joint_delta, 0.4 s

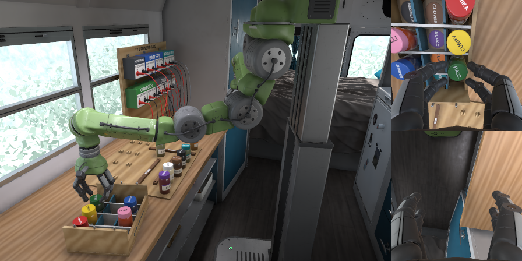R joints 80 -17 75 58 110 160 28, 151 -594 170, 0 0 -100, 100 2 0, 126, tips 18 -74 147, 18 74 147, -18 74 147, -18 -74 147. L joints 15 21 43 36 137 124 -55, 599 339 101, 1 0 -100, 100 7 1, 36, tips 18 26 146, 18 -26 147, -18 -26 147, -18 26 146. Torso joints 708. Base. Camera 169 1059 634, 13 -92 -37, -99 -14 0

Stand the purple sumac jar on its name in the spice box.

Rr500500500 L460326684572407641447499t501500500i500499500m500499500 B500500500
